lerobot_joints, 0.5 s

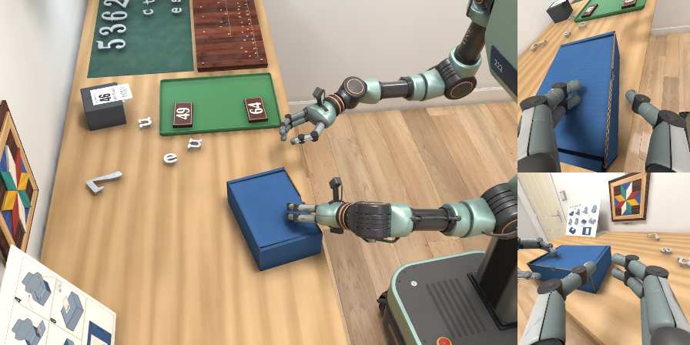R joints -5 13 102 78 -29 30, 593 -188 942, 87 49 -11, 48 -87 -9, 22, tips 0 -20 145, 12 19 147, -12 19 146. L joints 20 -5 83 45 -76 2, 611 32 899, 37 -74 -56, -92 -19 -34, 65, tips 0 41 145, 12 -40 146, -12 -43 146. Torso joints 728. Base. Camera 934 955 1957, -16 -70 -69, -98 22 0
{"right_j1.pos": -5.1, "right_j2.pos": 12.8, "right_j3.pos": 101.7, "right_j4.pos": 78.3, "right_j5.pos": -29.3, "right_j6.pos": 29.5, "right_grip.pos": 17, "right_thumb_x.pos": 0.0, "right_thumb_y.pos": -20.2, "right_thumb_z.pos": 145.2, "right_index_x.pos": 11.5, "right_index_y.pos": 19.3, "right_index_z.pos": 146.9, "right_middle_x.pos": -11.5, "right_middle_y.pos": 18.5, "right_middle_z.pos": 146.1, "left_j1.pos": 20.4, "left_j2.pos": -4.7, "left_j3.pos": 82.9, "left_j4.pos": 44.9, "left_j5.pos": -76.3, "left_j6.pos": 2.1, "left_grip.pos": 52, "left_thumb_x.pos": 0.0, "left_thumb_y.pos": 40.9, "left_thumb_z.pos": 145.3, "left_index_x.pos": 11.5, "left_index_y.pos": -40.3, "left_index_z.pos": 146.4, "left_middle_x.pos": -11.5, "left_middle_y.pos": -42.6, "left_middle_z.pos": 146.2, "t1.pos": 727.6, "forward.pos": 0.0, "left.pos": 0.0, "turn_left.pos": 0.0}

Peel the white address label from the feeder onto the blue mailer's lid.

{"right_j1.pos": -5.2, "right_j2.pos": 12.8, "right_j3.pos": 101.8, "right_j4.pos": 78.3, "right_j5.pos": -29.3, "right_j6.pos": 29.6, "right_grip.pos": 17, "right_thumb_x.pos": 0.0, "right_thumb_y.pos": -20.5, "right_thumb_z.pos": 144.9, "right_index_x.pos": 11.5, "right_index_y.pos": 19.1, "right_index_z.pos": 147.0, "right_middle_x.pos": -11.5, "right_middle_y.pos": 19.4, "right_middle_z.pos": 146.0, "left_j1.pos": 21.5, "left_j2.pos": -4.9, "left_j3.pos": 86.4, "left_j4.pos": 44.0, "left_j5.pos": -79.8, "left_j6.pos": 5.8, "left_grip.pos": 51, "left_thumb_x.pos": 0.0, "left_thumb_y.pos": 41.2, "left_thumb_z.pos": 145.3, "left_index_x.pos": 11.5, "left_index_y.pos": -40.1, "left_index_z.pos": 147.0, "left_middle_x.pos": -11.5, "left_middle_y.pos": -40.7, "left_middle_z.pos": 146.8, "t1.pos": 727.5, "forward.pos": 0.0, "left.pos": 0.0, "turn_left.pos": 0.0}
